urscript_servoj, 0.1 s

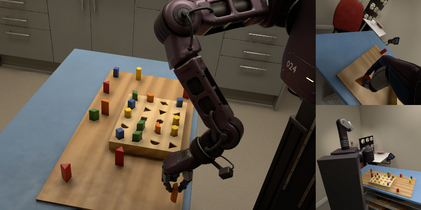R joints 89 0 -134 110 46 -79 148, 413 21 66, 0 0 -100, 94 -33 0, 3, tips 13 26 104, 14 47 105, 6 37 59, -8 34 53, -18 33 47. Torso joints 775. Base. Camera 676 475 675, -33 -75 -58, -93 35 8
servoj([1.5548, 0.0029, -2.3411, 1.9123, 0.7982, -1.3842, 2.5778])
rq_move(244)
set_thumb([0.013, 0.026, 0.104])
set_index([0.014, 0.047, 0.105])
set_middle([0.006, 0.037, 0.059])
set_ring([-0.008, 0.034, 0.053])
set_little([-0.018, 0.033, 0.047])
set_torso([0.775])
set_base([0.000, 0.000, 0.0000])

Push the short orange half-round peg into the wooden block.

servoj([1.6199, 0.2009, -2.4340, 2.1072, 0.5198, -1.2672, 2.4187])
rq_move(255)
set_thumb([0.015, 0.038, 0.101])
set_index([0.016, 0.035, 0.101])
set_middle([0.005, 0.037, 0.056])
set_ring([-0.008, 0.034, 0.051])
set_little([-0.017, 0.034, 0.046])
set_torso([0.777])
set_base([0.000, 0.000, -0.0001])
